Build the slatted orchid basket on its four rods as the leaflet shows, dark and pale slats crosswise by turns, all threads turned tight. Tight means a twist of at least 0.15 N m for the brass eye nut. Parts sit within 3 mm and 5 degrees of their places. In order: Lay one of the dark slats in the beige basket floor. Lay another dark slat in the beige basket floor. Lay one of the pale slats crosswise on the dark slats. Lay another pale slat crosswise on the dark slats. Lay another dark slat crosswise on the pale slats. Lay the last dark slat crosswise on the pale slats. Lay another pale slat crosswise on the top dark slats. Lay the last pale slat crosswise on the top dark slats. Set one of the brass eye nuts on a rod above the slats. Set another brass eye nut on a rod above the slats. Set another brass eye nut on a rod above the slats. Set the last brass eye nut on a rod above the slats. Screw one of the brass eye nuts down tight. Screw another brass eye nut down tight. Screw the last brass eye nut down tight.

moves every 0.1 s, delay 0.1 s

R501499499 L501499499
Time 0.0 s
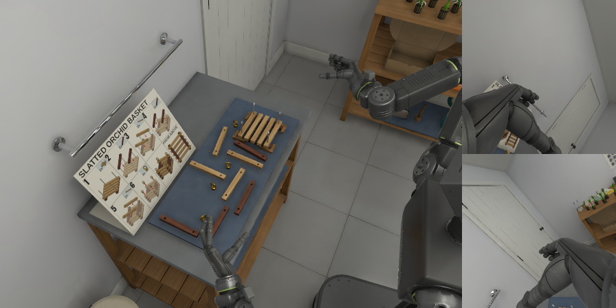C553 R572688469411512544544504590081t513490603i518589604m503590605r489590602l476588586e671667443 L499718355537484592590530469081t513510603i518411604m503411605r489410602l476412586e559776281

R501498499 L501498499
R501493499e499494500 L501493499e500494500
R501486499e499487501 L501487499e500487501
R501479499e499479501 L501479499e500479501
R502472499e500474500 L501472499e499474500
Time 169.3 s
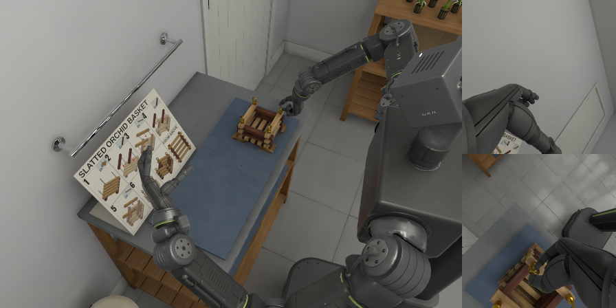C553 R551768507427560534556580478005t513527604i513552605m505537563r492534555l482533550e629681490 L467676375537484592590530469081t513510603i518411604m503411605r489410602l476412586e527734301

R489503503500495500500
R488503502500500500500
R491502501500510501500
R494500501500521501500
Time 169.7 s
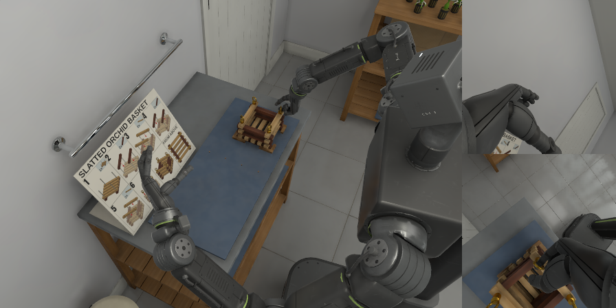C553 R547770508426560530557580480005t513527604i513552605m505537563r492534555l482533550e626684490 L467676376537484592590530469081t513510603i518411604m503411605r489410602l476412586e527734301

R498499501499534501500
R500499501499543502500
R501499500499548502500
R502499500499550502500e482514501
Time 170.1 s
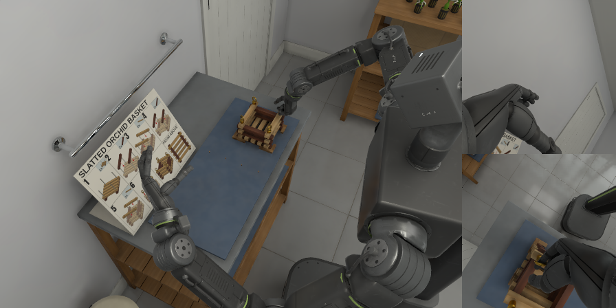C553 R547770510445559558542580458005t513527604i513551605m505537563r492534555l482533550e623688491 L467676375537484592590530469081t513510603i518411604m503411605r489410602l476412586e527734301

R502499500499551502500i500502500
R502499500499551502500
R502499500499551502500
R502499500499550502500i499502501
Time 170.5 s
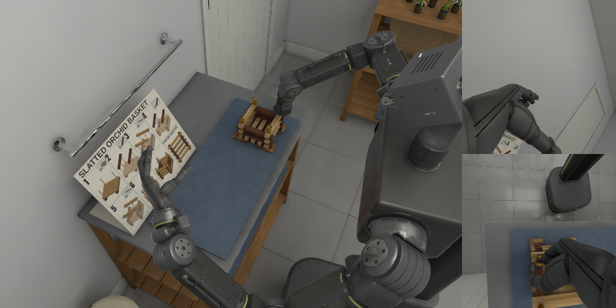C553 R548770511479560577514580442005t513527604i513551605m505537563r492534555l482533550e619691491 L467676375537484592590530469081t513510603i518411604m503411605r489410602l476412586e527734301

R502499499499550502500i499502501
R503500499499550502500i499502501
R502500499499551502500
R502500499499551502500e478502499
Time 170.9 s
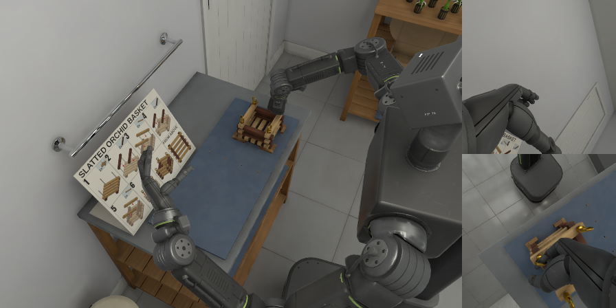C553 R551770511523561576478579443005t513527604i513552605m505537563r492534555l482533550e612696490 L467676375537484592590530469081t513510603i518411604m503411605r489410602l476412586e527734301

R502500498499550502500e478495500
R502499498500550502500i499503500e478489501
R502499498500550502500e480488501
R502499498499551502500i499504501e482486501
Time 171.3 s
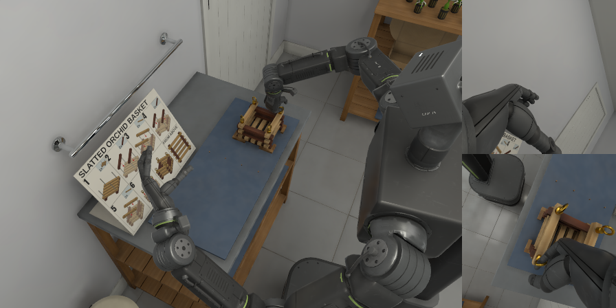C553 R552770509563563546446578468005t513527604i513551605m505537563r492534555l482533550e604695490 L467676375537484592590530469081t513510603i518411604m503411605r489410602l476412586e527733301

R502499498499550503500e483485502
R502499498499550503500
R501499498499550502500
R501499498499551502500i499504500
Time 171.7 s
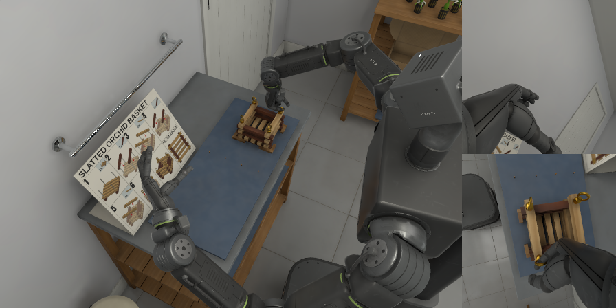C553 R553770508576565509435576497005t513527604i513552606m505537563r492534555l482533550e600691491 L467676375537484592590530469081t513510603i518411604m503411605r489410602l476412586e527734301

R501499498499551502500
R501499498499551502500i499504500
R500499498499550502500e507497501
R500499498499550502500
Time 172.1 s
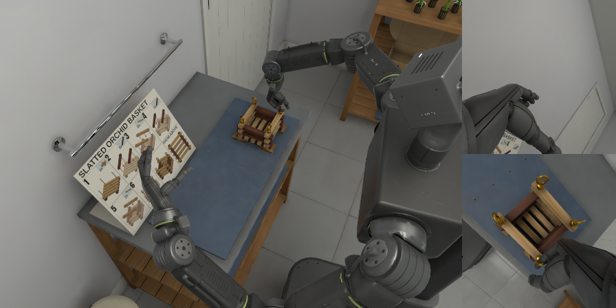C553 R553770506567566465443575533006t513527604i513553605m505537563r492534555l482533550e601692491 L467676375537484592590530469081t513510603i518411604m503411605r489410602l476412586e527734301

R500500499499545502500
R500500499500538502500
R501500500500525501500
R501500500500511501500
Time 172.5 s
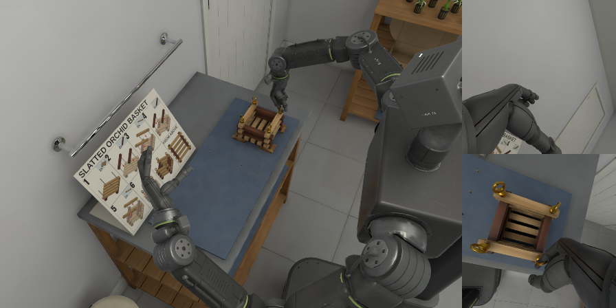C553 R552770504541567438463575556006t513527604i513553605m505537563r492534555l482533550e605691491 L467676375537484592590530469081t513510603i518411604m503411605r489410602l476412586e527734301

R501500500500491500500i500502501
R501500501501472499500
R501499501501455498500
R501499501502444498500
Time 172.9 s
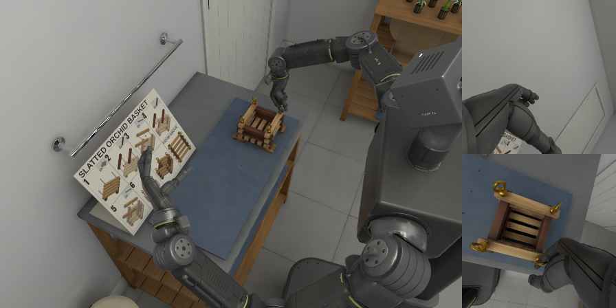C553 R552770505553567447454575548005t513527604i513552606m505537563r492534555l482533550e603691491 L467676375537484592590530469081t513510603i518411604m503411605r489410602l476412586e527734301

R501499501501445498500i499502500
R501499501501451498500
R501499500501467498500e492498499
R501499499501482499500
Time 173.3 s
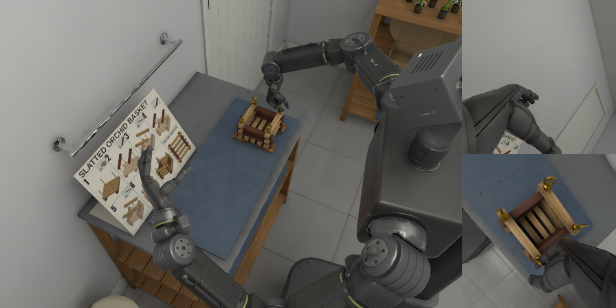C553 R553770507573566482437575519006t513527604i513553606m505537563r492534555l482533550e601692491 L467676375537484592590530469081t513510603i518411604m503411605r489410602l476412586e527734301

Ri499500500
R501499499500498500500i500499500
hold
hold
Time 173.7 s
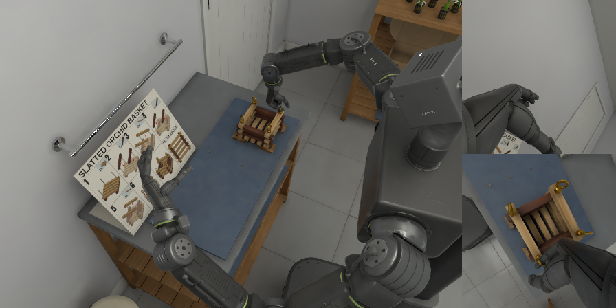C553 R553770507575565490436576513006t513527604i513553606m505537563r492534555l482533550e600691491 L467676376537484592590530469081t513510603i518411604m503411605r489410602l476412586e527734301

hold
R500498499
R499498499
R497497499
R495497499
R492495499e489496499
R490495499
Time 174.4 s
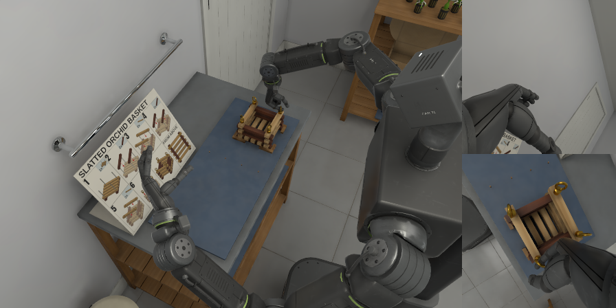C553 R552769507575565490436576513006t513527604i513553606m505537563r492534555l482533550e598691490 L467676376537484592590530469081t513510603i518411604m503411605r489410602l476412586e527734301

R488494499
R489494499
R492495500e489496498
Re491495499
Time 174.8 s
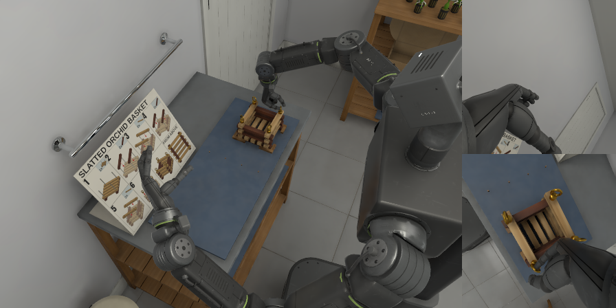C553 R548768507575565490436576513006t513527604i513553606m505537563r492534555l482533550e595690490 L467676376537484592590530469081t513510603i518411604m503411605r489410602l476412586e527734301

R498498499
R500498499
hold
hold
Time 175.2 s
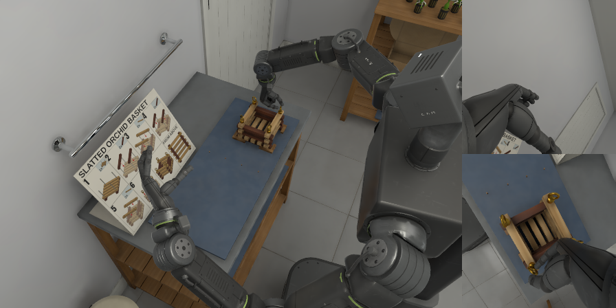C553 R547767507575565490436576513006t513527604i513553606m505537563r492534555l482533550e594689490 L467676375537484592590530469081t513510603i518411604m503411605r489410602l476412586e527734301

hold
R501496499
R501492499
R501482498500498500500e501490502
R500475496500495501500e502483503
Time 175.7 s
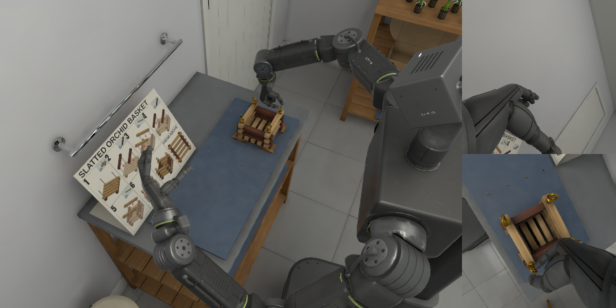C553 R547765508575565491436576513006t513527604i513553606m505537563r492534555l482533550e594687490 L467676376537484592590530469081t513510603i518411604m503411605r489410602l476412586e527734301

R498478491500485502500e503478502
R497486486500475504500e504481502
R496494482499466504500
R496498481499462505500
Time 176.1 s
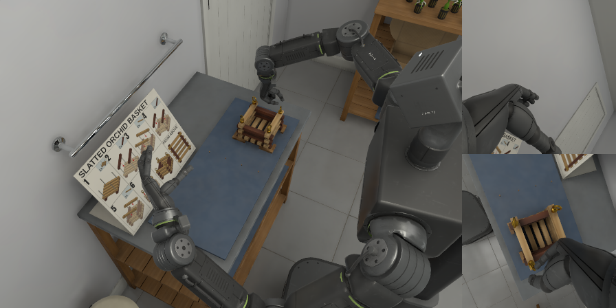C553 R546760505574568505432574501006t513527604i513553606m505537563r492534555l482533550e596682491 L467676375537484592590530469081t513510603i518411604m503411605r489410602l476412586e527733301

R496499481498461505500
R496499481498461505500
R497499481497461504500
R497499481496461504500
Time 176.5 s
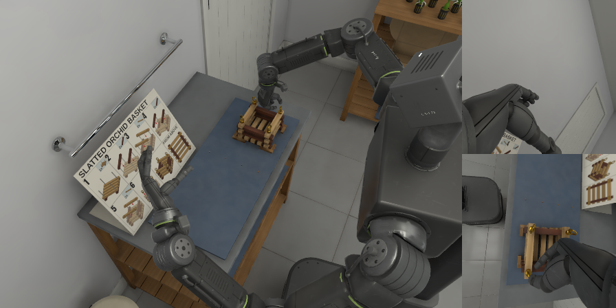C553 R544760500558572537437569465006t513527604i513553606m505537563r492534555l482533550e599681492 L467676376537484592590530469081t513510603i518411604m503411605r489410602l476412586e527734301

R498499481496461503500
R498499482495461503500
R498499483495461503500
R498499484495462503500
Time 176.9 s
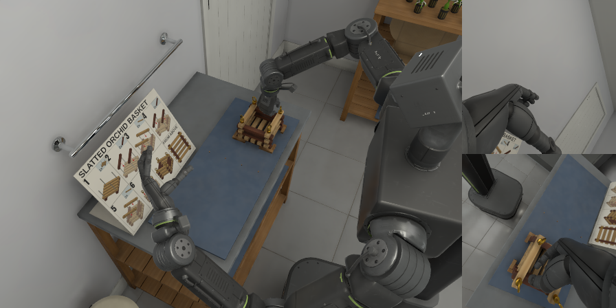C553 R542760495538576553454565440006t513527604i513553606m505537563r492534555l482533550e602681492 L467676375537484592590530469081t513510603i518411604m503411605r489410602l476412586e527734301

R498500484495462502500
R498500484495461501500
R497500484494461500500
R497499484494461500500e498499500
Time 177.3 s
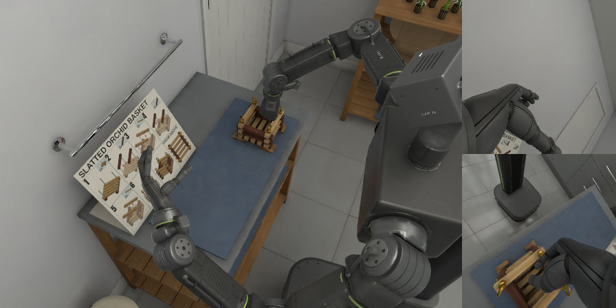C553 R540760490510580560484561422006t513527604i513553606m505537563r492534555l482533550e604681492 L467676375537484592590530469081t513510603i518411604m503411605r489410602l476412586e527734301

R497499485494461499500e496497500
R497499486495461499500
R498500486495462498500
R498501487495464498500
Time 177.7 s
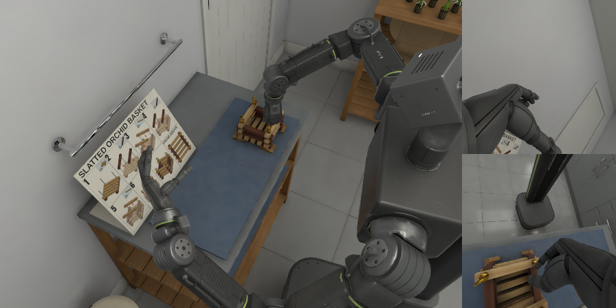C553 R538760485485583553521555419006t513527604i513553606m505537563r492534555l482533550e604681492 L467676375537484592590530469081t513510603i518411604m503411605r489410602l476412586e527734301

R498505490496473498500
R499509493498483499500
R500509496
R500506498500497500500
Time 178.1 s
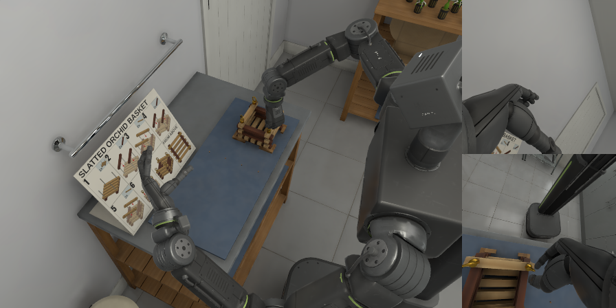C553 R537762482472586543545551427006t513527604i513553606m505537563r492534555l482533550e602681492 L467676375537484592590530469081t513510603i518411604m503411605r489410602l476412586e527734301

hold
hold
R501499499
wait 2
R501504500500497500500
R502510501500495500500
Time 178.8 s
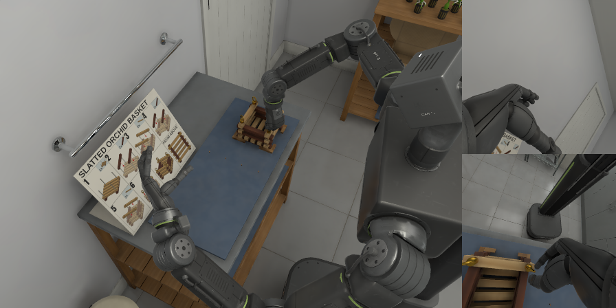C553 R537763482471586543546551428006t513527604i513553606m505537563r492534555l482533550e601682492 L467676375537484592590530469081t513510603i518411604m503411605r489410602l476412586e527734301

R502515500500495500500
R501516500500501500500
R500514498499521501500
R498509498499544502500e494502499
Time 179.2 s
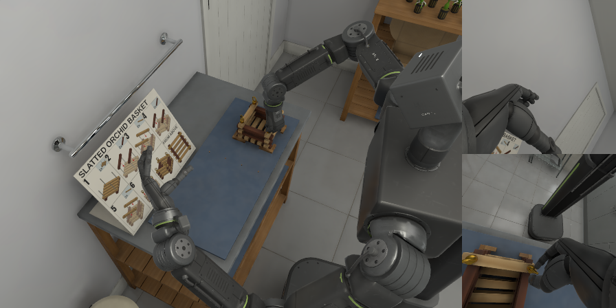C553 R537768482470586541549551430006t513527604i513553606m505537563r492534555l482533550e600683492 L467676375537484592590530469081t513510603i518411604m503411605r489410602l476412586e527734301

R497505498498561503500e495502499
R496501498497568503500e499499500
R495500499497570503500
R495499500497570503500
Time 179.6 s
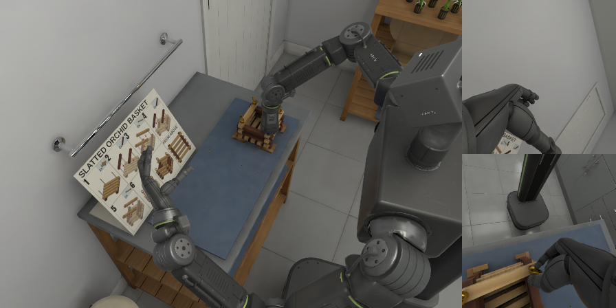C553 R537770482495586550501550414006t513526604i513553606m505537563r492534555l482533550e599684491 L467676375537484592590530469081t513510603i518411604m503411605r489410602l476412586e527733301

R496499501497570503500
R497499502497570503500
R497499504497570503500i500499499
R498499504498571503500e506498501
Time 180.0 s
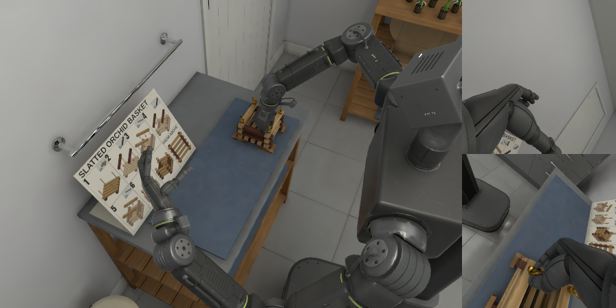C553 R537770482530588537437547439007t512526604i513553606m505537563r492534555l482533550e601685492 L467676375537484592590530469081t513510603i518411604m503411605r489410602l476412586e527734301

R499499504498571503500e506497501
R500499505498571503500
R501499505497570503500t500502500
R502499505497570503500t500505499i500496499m500500498r500500499l500500499
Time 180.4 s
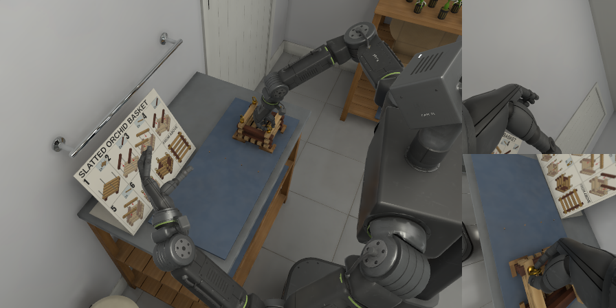C553 R536770483544590498411543512007t513526604i513553605m505537563r492534555l482533550e604684492 L467676375537484592590530469081t513510603i518411604m503411605r489410602l476412586e527734301

R504499504497571503500m500500497r500500498l500500498
R504499503498570503500
R505499502498563502500t501504499m500500497r500500498l501500498e502500500
R504498501499552502500r499500498e499498500
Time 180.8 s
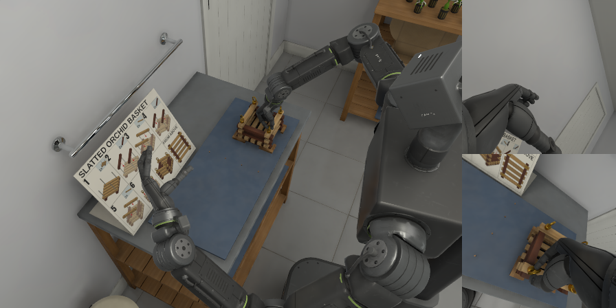C553 R537770483528590468439543566003t512528604i513551605m505537560r492534554l482533548e606685492 L467676375537484592590530469081t513510603i518411604m503411605r489410602l476412586e527734301

R503490500499529501500l500501499
R500482499500503500500t501502500l500501499
R498478498501472499500i500499500
R497482497502447498500t501500500
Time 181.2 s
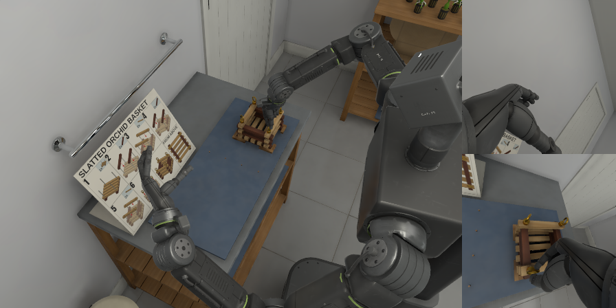C553 R537768483511590459470543585002t512530604i513551605m506537558r491534552l482533547e607684492 L467676375537484592590530469081t513510603i518411604m503411605r489410602l476412586e527734301

R497489496503432497500t500496501i500503501m500499503r500500504l500499503
R497495495503426497500
R498497494503424498500m500499503e492497500
R500499494503424498500m500500502
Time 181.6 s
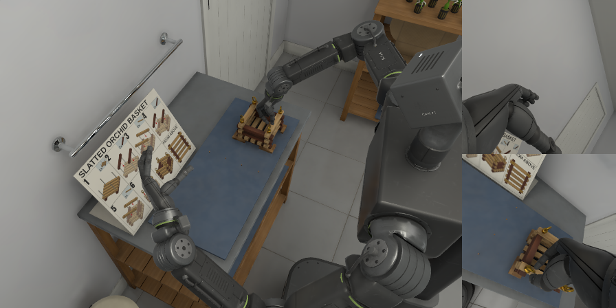C553 R536764483539590482420543541004t513527605i513552605m506536561r491534555l482533549e607683492 L467676375537484592590530469081t513510603i518411604m503411605r489410602l476412586e527734301

R501499494503423498500
R502500494503423498500
R502499494503423497500
R504499495503424497500e489500499
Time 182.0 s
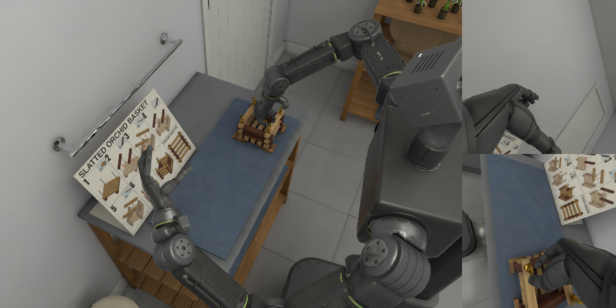C553 R537764482541589517414545475005t513527605i513553605m506536562r491534556l482533550e605683492 L467676375537484592590530469081t513510603i518411604m503411605r489410602l476412586e527734301

R505500496503424497500e490499499
R506500497502424497500e491499499
R506500498502423497500e492500499
R506499499503423497500e496498500
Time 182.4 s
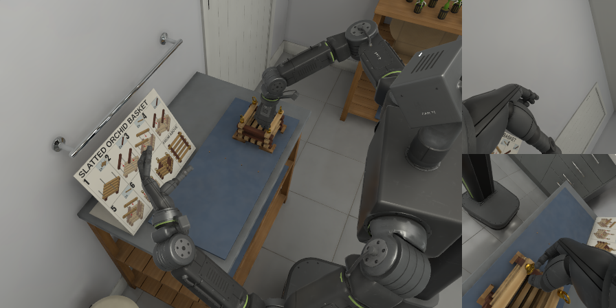C553 R537764482514587547465549420005t513526605i513553605m506536562r491534556l482533550e602682492 L467676375537484592590530469081t513510603i518411604m503411605r489410602l476412586e527733301

R506499500503423498500
R505499501503426498500
R504501501502439497500
R503505501502454498500
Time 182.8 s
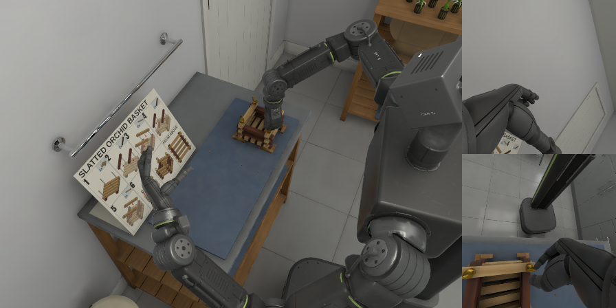C553 R537764482474586544540551424005t513526605i513553605m506536562r491534556l482533550e602682492 L467676375537484592590530469081t513510603i518411604m503411605r489410602l476412586e527734301

R502513500501473499500
R501520499501491499500
R499518498500520500500e488506498
R497512497498547502500e490504498
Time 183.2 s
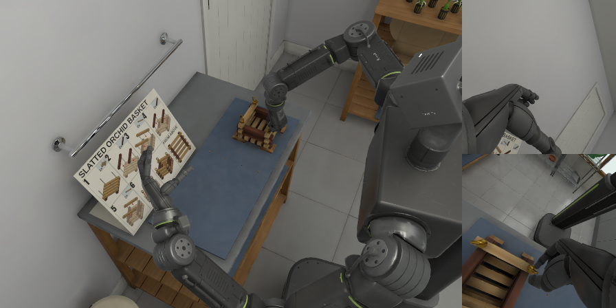C553 R537767482460586532567551447005t513526605i513553605m506536562r491534556l482533550e601683492 L467676375537484592590530469081t513510603i518411604m503411605r489410602l476412586e527734301

R497505497497566503500e495502499
R497501497497574503500e499500500
R496500498497576503500
R495499499497576503500i499500500
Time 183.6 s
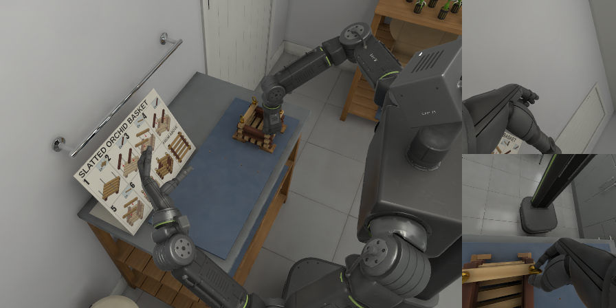C553 R537771482484586548522551417005t512526605i513552605m506536562r491534556l482533550e599684491 L467676375537484592590530469081t513510603i518411604m503411605r489410602l476412586e527733301

R495499501497576503500
R495499502497576503500t501501499
R496499503497576503500e506499501
R497500504497576503500e506498501
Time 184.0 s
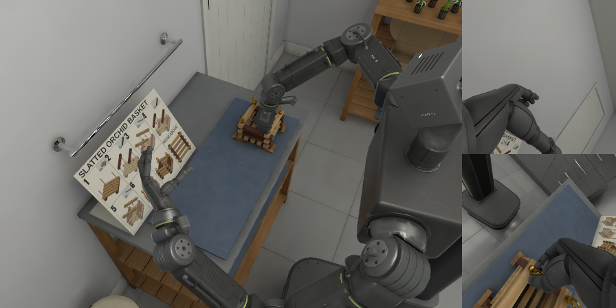C553 R537771482524588542448548429006t512526605i513553605m506536562r491534556l482533550e600685491 L467676375537484592590530469081t513510603i518411604m503411605r489410602l476412586e527734301

R498499505497576503500e507498501
R500499505497577503500e506501500
R501499505498577503500i499499500e506502500
R502500505498577503500e506502500
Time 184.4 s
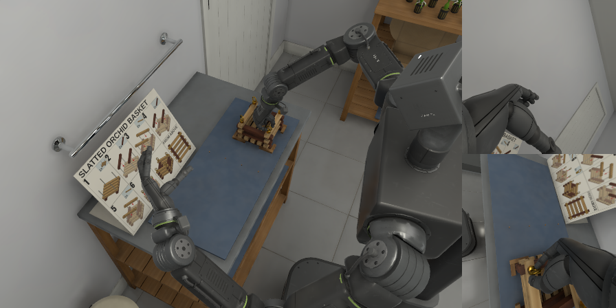C553 R536771482544590507411544493006t512526604i513553605m506536562r491534556l482533550e603685492 L467676375537484592590530469081t513510603i518411604m503411605r489410602l476412586e527734301

R503500505498576503500i500498500e505502500
R504499504498575503500e504502500
R505499503498568503500e502502500
R505500502499557503500t500501500e501502500
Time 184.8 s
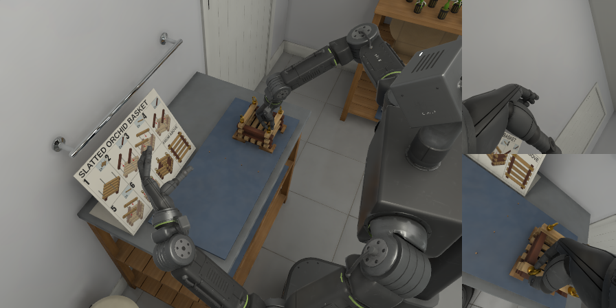C553 R536771483530590470436543564006t512526604i513552606m506536562r491534556l482533550e605685492 L467676375537484592590530469081t513510603i518411604m503411605r489410602l476412586e527733301

R504499501499538502500
hold
Ri500499499
Rt501502500
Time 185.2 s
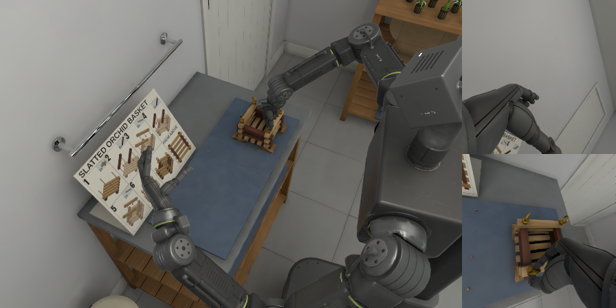C553 R537771483508590458476543587006t512526604i513552606m506536562r491534556l482533550e606685492 L467676375537484592590530469081t513510603i518411604m503411605r489410602l476412586e527733301

hold
Ri499500500
R500494498500497500500
R500485498500491499500t501502500
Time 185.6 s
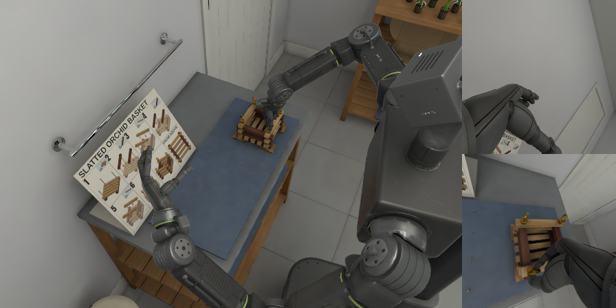C553 R537770483508590458475543587006t512526605i513552605m506536562r491534556l482533550e606685492 L467676375537484592590530469081t513510603i518411604m503411605r489410602l476412586e527733301

R499479498501476499500
R498480497502455498500t500501500
R497486496502438498500t500499500
R497492495503428498500i500501500
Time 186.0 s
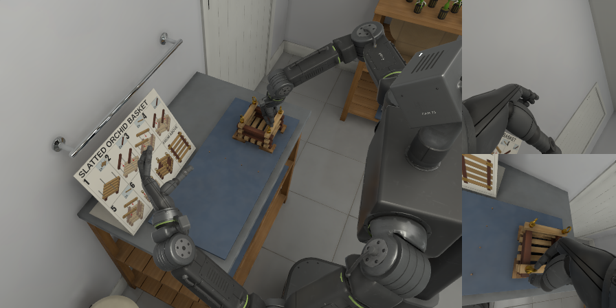C553 R537765483526590466443543570004t513528605i513552605m506536562r491534556l482533550e608684492 L467676375537484592590530469081t513510603i518411604m503411605r489410602l476412586e527733301

R497496494503424498500e493498500
R498498494503423498500e491497500
R500499494503423498500e490496500
R501499494503423498500
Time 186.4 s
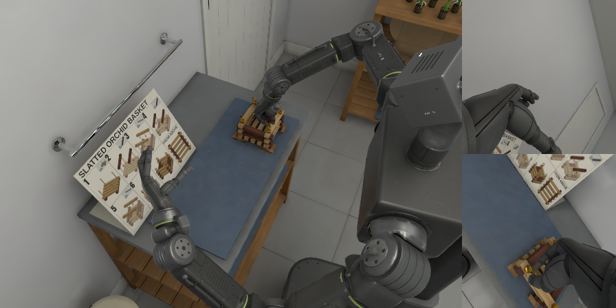C553 R536764482544590502410544503005t513527605i513553605m506536562r491534556l482533550e606683492 L467676376537484592590530469081t513510603i518411604m503411605r489410602l476412586e527734301

R502499494503423498500
R503499495503423497500
R505500496503423497500
R505500496503423497500
